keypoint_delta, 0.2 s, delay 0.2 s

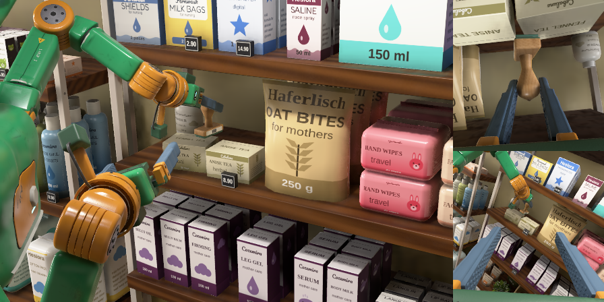R -123 310 801, 10 7 99, 94 -33 -7, 80. L -50 392 1325, 45 45 77, -86 -1 51, 30. Camera 533, -1 35 94, 100 4 0

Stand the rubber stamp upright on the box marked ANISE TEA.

R501500500499500500499500500 L543501472538499479486498507
